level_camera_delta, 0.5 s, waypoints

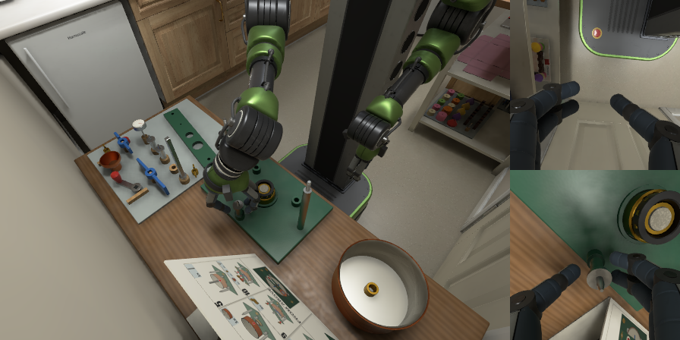R -67 564 320, 8 100 0, 99 -8 14, 32, tips 0 -25 145, 12 24 147, -12 24 146. L 297 701 518, 0 100 0, 72 0 70, 34, tips 0 26 146, 12 -25 147, -12 -25 147. Base. Camera 1429, -3 80 60, 100 4 0

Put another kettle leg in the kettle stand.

R468409526500499502501t500500500i500500500m500501500 L500500500500500500501t500500500i500500500m500500500 B500500500
